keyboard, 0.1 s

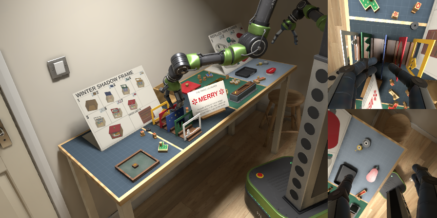R 768 574 1743, -4 99 12, 98 6 -17, 126, tips 0 -75 146, 12 74 147, -12 74 147. L -6 639 1111, 5 100 -5, -71 7 70, 24, tips 0 22 146, 12 -20 147, -12 -20 147. Base. Camera 1590, -5 51 86, 100 9 0

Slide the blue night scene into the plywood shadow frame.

L> a4 f5 s3 x11
